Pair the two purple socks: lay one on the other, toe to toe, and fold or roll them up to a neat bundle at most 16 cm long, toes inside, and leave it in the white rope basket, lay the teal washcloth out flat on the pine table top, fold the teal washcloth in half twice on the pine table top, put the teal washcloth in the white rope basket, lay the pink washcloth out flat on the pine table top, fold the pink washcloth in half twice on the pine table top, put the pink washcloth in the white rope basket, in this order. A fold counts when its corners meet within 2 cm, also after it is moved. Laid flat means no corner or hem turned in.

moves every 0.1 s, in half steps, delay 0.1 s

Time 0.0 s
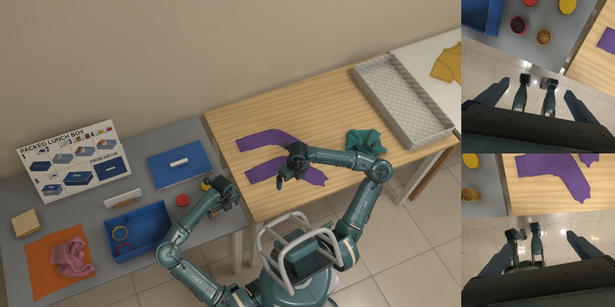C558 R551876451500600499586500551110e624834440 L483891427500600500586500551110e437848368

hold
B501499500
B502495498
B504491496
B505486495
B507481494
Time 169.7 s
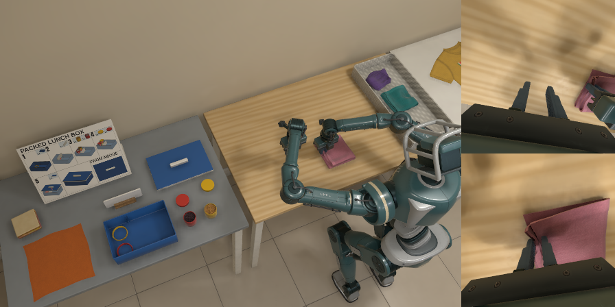C558 R606948530504600502591496541012e676878523 L561921513500600500592500540032e550874438

R509504505500500500494
R508504503500500500495
hold
hold
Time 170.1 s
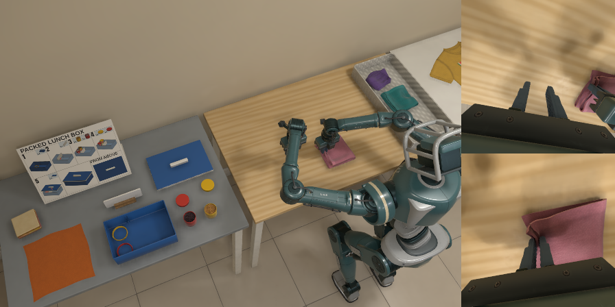C558 R607947531503600502591497541009e678877525 L561921513500600500592500540032e550874438

hold
R514480508497500508500
R526450513492500517500
R539426518488500521500
R546418519487500523500
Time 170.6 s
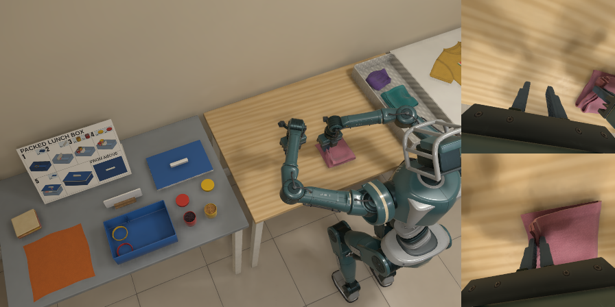C558 R610941533495600498591505541008e689871533 L561921513500600500592500540032e550874438

R559420529490500523500 L505500504
R571432533491500521500 L515500510
R578450537491498518500 L541500525e506488531
R584466539491498518500 L560500537500502500500e511482547
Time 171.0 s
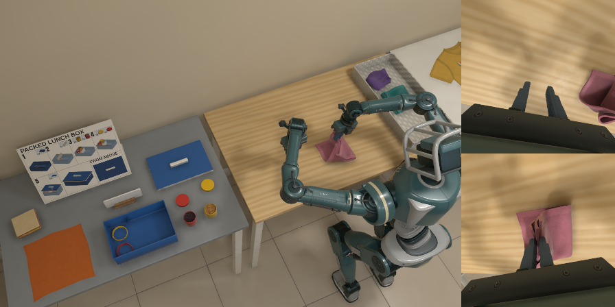C558 R621927537481598492589520540008e706865541 L563921514500600500592500540032e551873439

R589486542489500517500 L554500535e511488544
R590502541491500518500 L541502525
R583522538491500518500 L546508529
R572536534492500517500 L563514540
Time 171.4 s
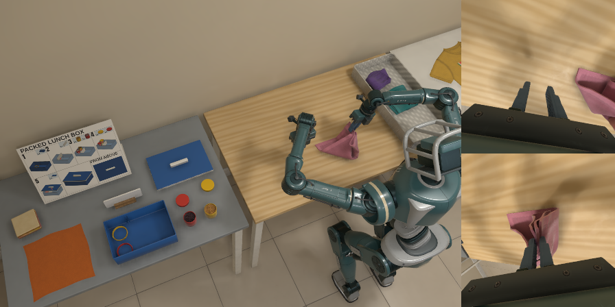C558 R641923546466593486585536538008e737870547 L574922521500600500592500539032e553871450

R562546531490500515500e582540496 L578518549
R551550525492500517500 L578520549
R541560520492500517500 L570520543
R532566515493500515500 L555518536
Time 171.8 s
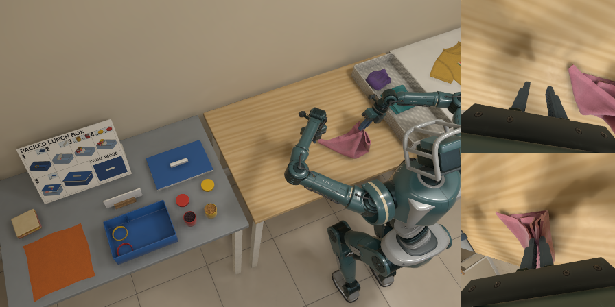C558 R654933552455587480580549536008e752879546 L590925530500600500592500539032e559871463

R524566511493500512500 L544518528
R520550511495500509525 L534514522
R523514510499500502500 L521508512
R530474514506500489520
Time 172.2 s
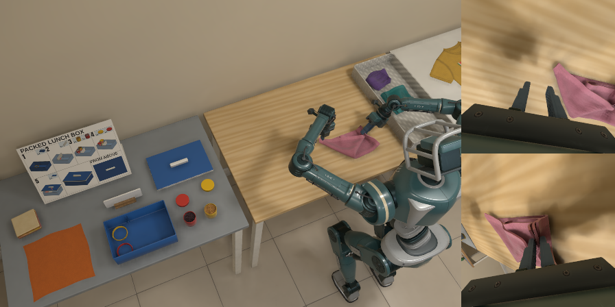C558 R659945554449583477576556534015e757886544 L598928535500600500592500539032e562872469

R527440514514500473500
R523424513519502457500e463416509
R514420508524502447500e434404509
R507422508526502444497
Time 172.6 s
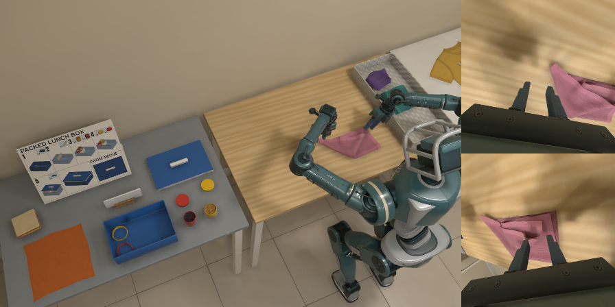C558 R665933557468594486586535538035e752871545 L599929536500600500592500539032e562872470

R503438505520502452500
R502454504516502464500
R502474501509502479500
hold
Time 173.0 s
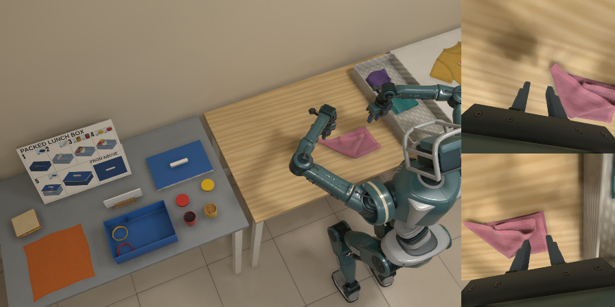C558 R665921558498600500592502539032e739860545 L599929536500600500592500539032e562872470

hold
hold
hold
hold
R499506502 L502504504499476502500
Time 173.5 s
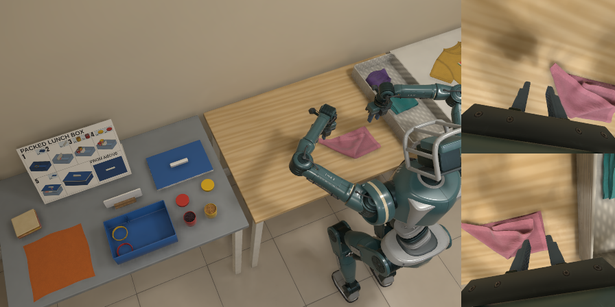C558 R665920558500600500592500539032e739860545 L599929536500600500592500539032e562872470

R496510502 L504506508499452502500
R493514502 L506506512499436502500e510490513
R492514501 L504506514499426502500e512494517
R494514501500502500500 L507506513499422502500e512496517
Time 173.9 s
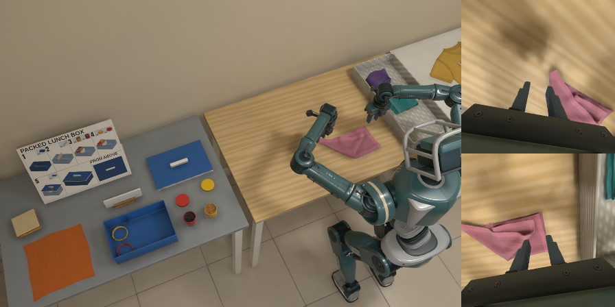C558 R664923559500600500592500539032e737861545 L600930538499600499568501573032e564871472

R493516502 L507510513499420502500
R493516502501502498500 L507508513499420502500
R492514501 L504508514497422500500
R492514501 L507508513497422500500
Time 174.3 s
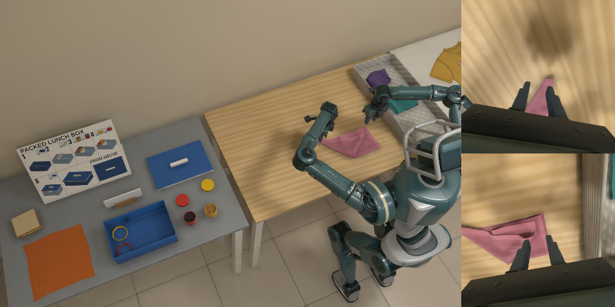C558 R663926559501600500593499538032e735862546 L602932541500600497517503598032e566872476

R493516502500502500500 L507508513497420500500
R493516502 L507506513497422500500
R493514502500502500500 L506506512497422500500
R493514502 L504508514498422499500e508496509
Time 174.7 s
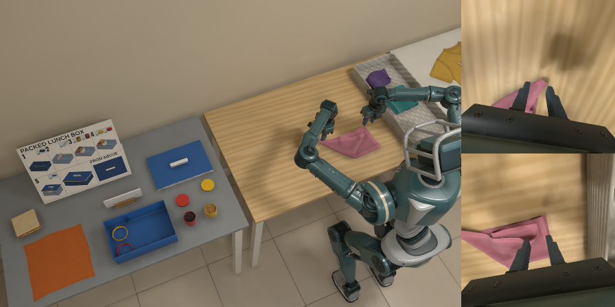C558 R661929559501600500593499537032e734864546 L603933544502600495461505592032e569872478

R494514501 L507508513498422499500
R494514501500502500500 L507506513498422499500
R493514502500502500503 L507506513498422499500
R492516501 L506508515500420497500
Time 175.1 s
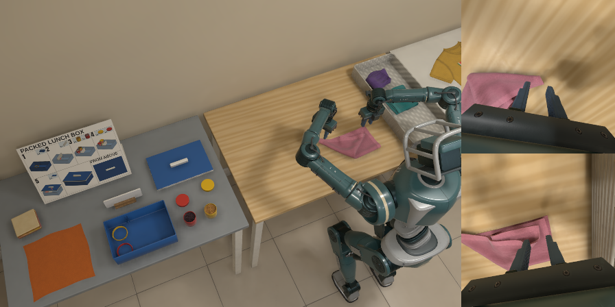C558 R660932560501600500593499535034e732866546 L604935546505600496418507557032e570872480

R492516501501502498500 L507510513500420497500
R493524502 L506518512500426497500
R493534502 L504530511498436499500
R497546500 L502546507500458500500
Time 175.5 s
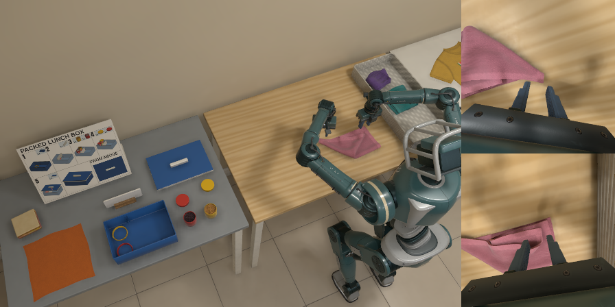C558 R658936560502600501594498535035e730867547 L606937549509600499401509513032e570873480

R500552500 L500554503500482500500
R500552500 L500556500
R497546500500500500488 L502550501500500500489
R496528499 L506530499
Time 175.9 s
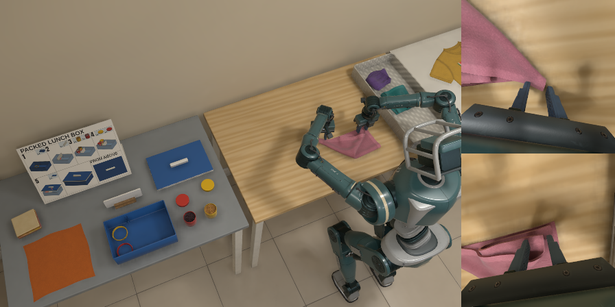C558 R658947560502600501594498535030e728873547 L606950549509600500400509500032e571879482

R492510497500500500490 L507510501502500501479
R491504498500500500490 L506510499
R490504497500500500490 L506510499499500502492
R490504497500502500493 L507510498499500502494
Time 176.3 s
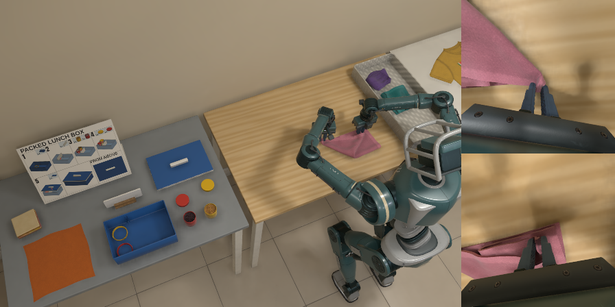C558 R656948559501600501594498535010e727874547 L608950550509600500400509499008e572879482

R491502495498500499495 L507510498
R494502498498500499500
hold
hold
